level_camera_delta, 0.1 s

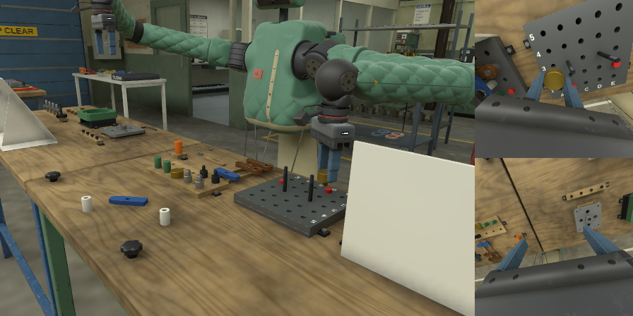R -474 19 1304, 0 100 0, -64 0 77, 110. L 208 272 737, 0 100 0, -23 0 97, 37. Base. Camera 382, 0 31 95, 100 -1 0

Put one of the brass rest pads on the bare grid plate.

R500500500 L501535499500500500490 B500500500
